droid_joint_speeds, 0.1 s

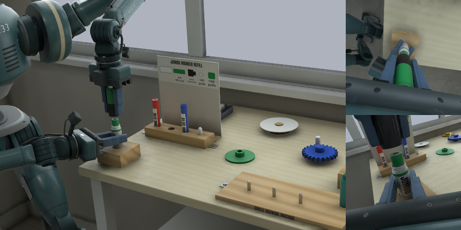R joints 46 7 -84 90 -79 8 -56, 346 252 828, 5 99 -9, 100 -5 1, 25. L joints -40 124 40 129 108 -71 164, 344 245 909, 0 -1 -100, 96 28 -1, 29. Torso joints 303. Base. Camera 1626 -399 1433, -78 51 -36, 56 82 -7

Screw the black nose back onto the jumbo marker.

[0.00, 0.00, 0.01, 0.00, 0.00, 0.01, -0.01, 1.00, -0.13, 0.05, -0.06, -0.01, -0.12, 0.14, 0.03, 1.00, 0.000, 0.000, 0.000, 0.00]
